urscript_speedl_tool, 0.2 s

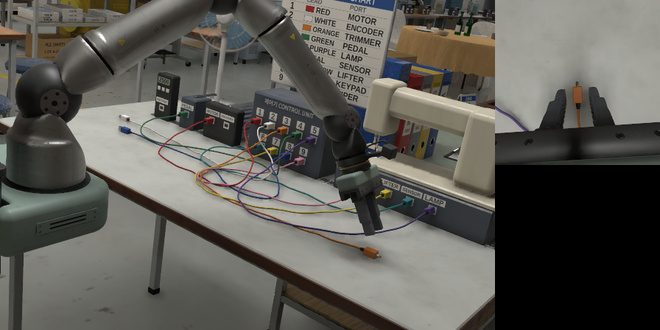R 330 499 1186, 41 87 -29, -57 0 -82, 30. Base. Camera 1364, 4 32 95, 99 -14 0

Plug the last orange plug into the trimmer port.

speedl(in_tool([-0.001, -0.003, -0.001, 0.00, 0.00, 0.00]), a=5)
rq_move(186)
set_base([0.000, 0.000, 0.00])
